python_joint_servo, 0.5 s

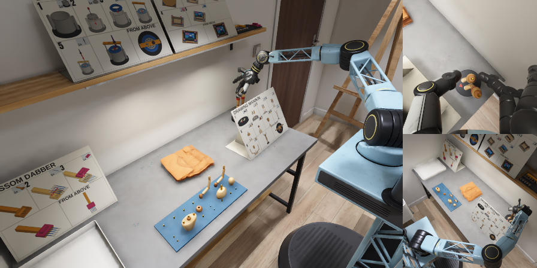R joints 54 76 76 77 125 -51 -127, 928 -151 209, 38 39 -84, 75 -66 4, 37, tips 0 -31 176, 30 123 158, 0 29 178, -30 121 160. Torso joints 518. Base. Camera -63 919 880, 66 -49 -57, -63 -78 -6
arm.servo_j([0.948, 1.325, 1.325, 1.345, 2.180, -0.889, -2.225])
arm.gripper.move(0.037)
arm.move_thumb(0.000, -0.031, 0.176)
arm.move_index(0.030, 0.123, 0.158)
arm.move_middle(0.000, 0.029, 0.178)
arm.move_ring(-0.030, 0.121, 0.160)
torso.move(0.518)
base.move(0.000, 0.000, 0.000)

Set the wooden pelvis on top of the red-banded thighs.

arm.servo_j([0.867, 1.134, 1.221, 1.554, 2.108, -0.685, -1.785])
arm.gripper.move(0.075)
arm.move_thumb(0.000, -0.051, 0.176)
arm.move_index(0.030, 0.124, 0.157)
arm.move_middle(0.000, 0.049, 0.178)
arm.move_ring(-0.030, 0.123, 0.158)
